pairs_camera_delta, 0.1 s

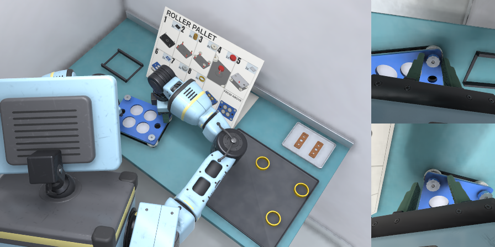R -73 -41 1388, 2 49 87, 5 87 -49, 57. L -270 -11 1372, 2 49 87, -72 -60 35, 36. Base. Camera 1231, -2 -50 -87

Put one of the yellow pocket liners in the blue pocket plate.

R: position x=+0 y=+0 z=+0 rotation rx=+0.1 ry=+0.0 rz=-0.1 grip=+3 | L: position x=+0 y=+0 z=+0
